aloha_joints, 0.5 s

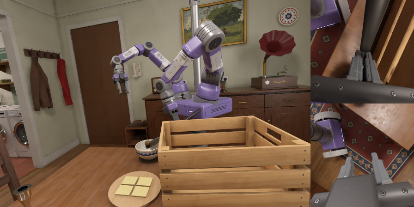R joints 38 22 33 99 -11 64 -91, 440 -234 333, 0 37 -93, 100 0 0, 40. L joints 29 44 40 128 -71 66 43, 328 188 156, -15 25 -96, 45 88 16, 8. Torso joints 263. Camera 827 800 418, -51 -84 -17, -84 53 -9
[0.504, 0.772, 0.703, 2.236, -1.242, 1.150, 0.748, 0.09, 0.657, 0.376, 0.583, 1.719, -0.193, 1.115, -1.588, 0.43, 0.263]

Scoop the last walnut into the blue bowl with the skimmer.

[0.349, 0.870, 0.675, 2.002, -1.050, 1.439, 0.631, 0.00, 0.658, 0.375, 0.583, 1.720, -0.193, 1.115, -1.588, 0.43, 0.263]
